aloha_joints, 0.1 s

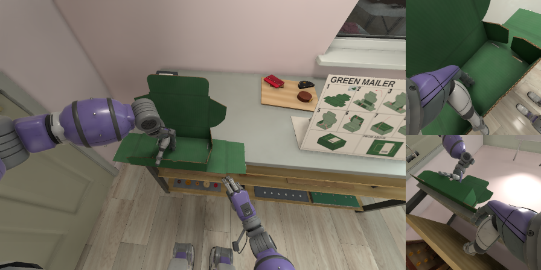R joints -9 3 -5 73 -29 49 22, 310 -75 738, 73 38 -57, 50 26 82, 54, tips 15 12 124, 24 82 125, 6 81 126, -10 40 66. L joints 71 49 -84 104 56 -69 46, 388 175 840, -46 9 -88, -86 20 47, 96, tips 14 18 121, 22 -95 127, 6 -97 125, -10 -40 66. Torso joints 500. Base. Head 5 55. Camera 115 6 1383, 57 5 -82, 9 -100 0
[1.238, 0.863, -1.469, 1.820, 0.979, -1.200, 0.808, 1.00, 0.014, 0.018, 0.121, 0.022, -0.095, 0.127, 0.006, -0.097, 0.125, -0.010, -0.040, 0.066, -0.155, 0.056, -0.091, 1.276, -0.505, 0.850, 0.376, 0.57, 0.015, 0.012, 0.124, 0.024, 0.082, 0.125, 0.006, 0.081, 0.126, -0.010, 0.040, 0.066, 0.500, 0.000, 0.000, 0.000, 0.094, 0.966]

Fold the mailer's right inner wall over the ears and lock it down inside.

[1.234, 0.838, -1.484, 1.774, 1.009, -1.219, 0.784, 1.00, 0.014, 0.014, 0.122, 0.024, -0.099, 0.127, 0.007, -0.103, 0.125, -0.010, -0.040, 0.066, -0.057, 0.041, -0.110, 1.183, -0.498, 0.834, 0.365, 0.57, 0.015, 0.012, 0.124, 0.023, 0.082, 0.125, 0.006, 0.082, 0.126, -0.010, 0.040, 0.066, 0.499, 0.000, 0.000, 0.000, 0.091, 0.965]
